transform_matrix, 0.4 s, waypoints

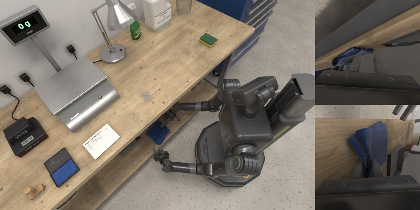R 527 -198 279, 56 51 -65, 48 43 76, 23. L 573 6 299, 42 -76 -50, 89 26 36, 32. Camera 444 473 1743, 8 -51 -85, -100 -2 -8
right matrix: -0.671 0.481 0.564 0.527 0.741 0.435 0.512 -0.198 0.001 0.761 -0.649 0.279; gripper: 0.023
left matrix: 0.148 0.894 0.422 0.573 0.600 0.258 -0.757 0.006 -0.787 0.365 -0.498 0.299; gripper: 0.032

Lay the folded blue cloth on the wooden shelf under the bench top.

right matrix: -0.671 0.476 0.568 0.526 0.741 0.434 0.512 -0.199 -0.003 0.765 -0.645 0.285; gripper: 0.055
left matrix: 0.151 0.894 0.423 0.573 0.599 0.258 -0.758 0.006 -0.787 0.368 -0.496 0.299
